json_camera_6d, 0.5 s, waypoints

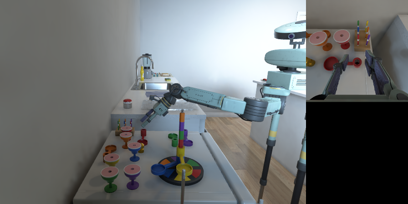R -45 112 1035, -71 68 18, 1 -25 97, 46. Base. Camera 1292, 0 -97 -25
{"arm": {"position": [-0.045, 0.112, 1.035], "rotation": [-0.707, -0.686, -0.171, 0.007, -0.249, 0.968], "gripper": 0.046}, "base": [0.000, 0.000, 0.000]}

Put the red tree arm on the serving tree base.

{"arm": {"position": [-0.045, 0.153, 1.046], "rotation": [-0.701, -0.693, -0.169, 0.013, -0.249, 0.968], "gripper": 0.046}, "base": [0.000, 0.000, 0.000]}
